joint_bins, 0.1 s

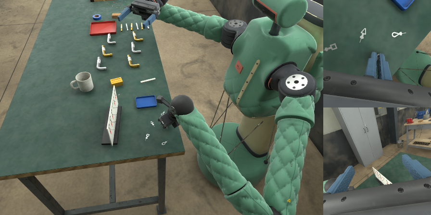R joints 85 58 -48 132 -117 53 45, 661 -143 393, 76 63 -14, 64 -77 -1, 110. L joints 62 48 -53 131 -97 87 4, 607 106 15, 14 -41 -90, -95 -32 0, 6. Torso joints 473. Camera 844 717 829, -23 -64 -73, -94 33 0

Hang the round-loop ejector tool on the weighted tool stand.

128 128 128 128 128 128 128 255 128 129 128 131 124 129 144 18 128
